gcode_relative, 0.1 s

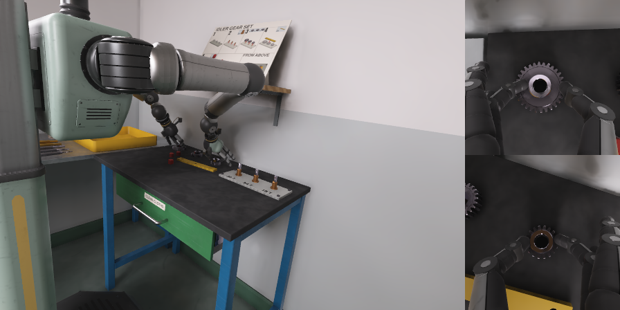R 661 16 819, 55 24 -80, 42 -91 2, 35, tips 0 -28 145, 23 84 143, 0 25 147, -23 79 145. L 683 336 821, 60 -4 -80, -11 -99 -3, 44, tips 0 33 145, 23 -79 145, 0 -28 146, -23 -77 145. Base. Camera -204 -759 1153, 76 59 -25, 63 -77 11

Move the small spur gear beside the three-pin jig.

T1 G91 G1 X0.0 Y0.0 Z0.0 A0.0 B0.0 C0.0 S36.3
T1 M100 (thumb) 0.0 -1.0 0.0
T2 G91 G1 X0.0 Y0.0 Z0.5 A0.0 B0.0 C0.0 S42.6
T2 M100 (thumb) 0.0 -1.3 0.0
T2 M100 (index) 0.0 -12.2 -8.1
T2 M100 (ring) 0.0 -12.5 -7.9
